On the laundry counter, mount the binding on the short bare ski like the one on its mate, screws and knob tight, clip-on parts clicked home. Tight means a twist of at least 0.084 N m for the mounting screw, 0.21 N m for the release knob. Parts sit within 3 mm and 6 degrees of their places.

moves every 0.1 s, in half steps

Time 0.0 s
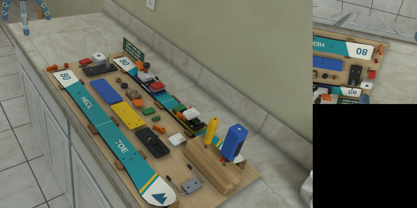C538 R399612489500600499468501595142t500418647i571541647m429541647e326543444

hold
B501499501
B504496503
B508491506
B512486509
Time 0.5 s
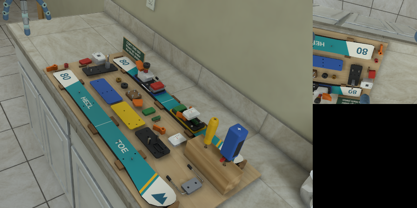C538 R400612489501600499467501594142t500418647i571541647m429541647e328543443

B516482511
B519479514
B523476516
B526472519
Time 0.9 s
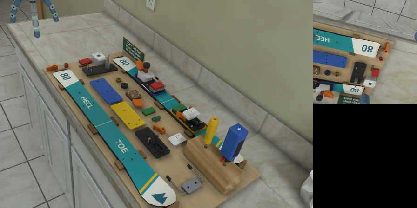C538 R409612487501600499463501593142t500418647i571541647m429541647e338543438

B528470520
B530467522
B532466523
B533465524
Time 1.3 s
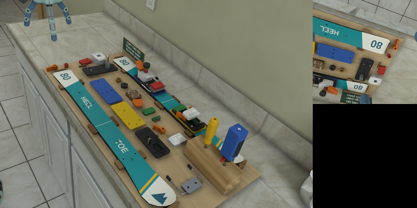C538 R422612484501600500457501590142t500418647i571541647m429541647e355543431

B534463525
B535463525
B535463525
B533464524
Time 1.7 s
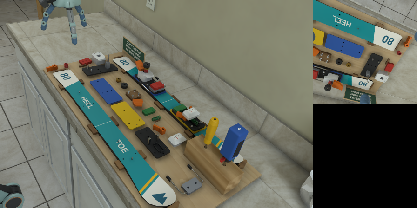C538 R438612482501600500451501587142t500418647i571541647m429541647e375543424

B532466523
B530468522
B528470520
B526472519
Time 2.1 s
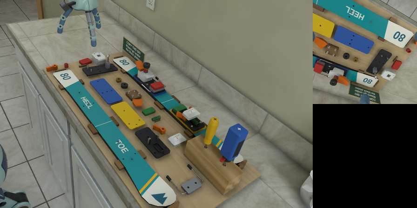C538 R452612482501600500445501583142t500418647i571541647m429541647e393543419

B523475517
B520478514
B517482512
B512486509
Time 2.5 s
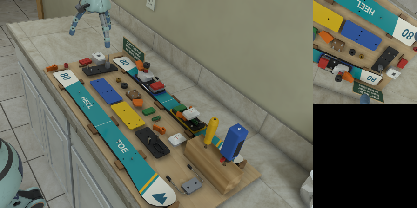C538 R462612482500600500441500581142t500418647i571541647m429541647e406543417

B508490507
B505495504
hold
hold
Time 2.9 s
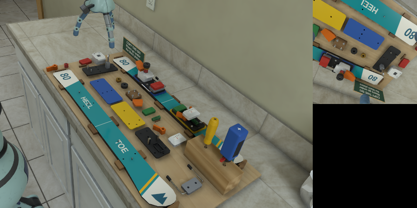C538 R464612482500600500440500580142t500418647i571541647m429541647e409543416

hold
hold
hold
hold
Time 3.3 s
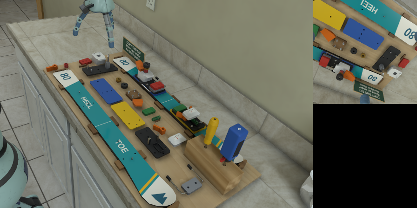C538 R464612482501600500440501580142t500418647i571541647m429541647e409543416

hold
hold
R498514524500492500500t500504500i496498500m504498500
R496532549500480500500t500512500i490494500m510494500
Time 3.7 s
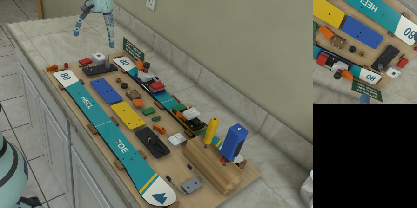C538 R464614486501600500436501577142t500421647i568539647m432539647e410544418

R496566561500462500500i490494500m510494500
R497594557500448500500t500510499i491495499m509495499
R497610545500438500500t500507500i491495500m509495500
R497618534501432501500t500505500i490495500m510495500
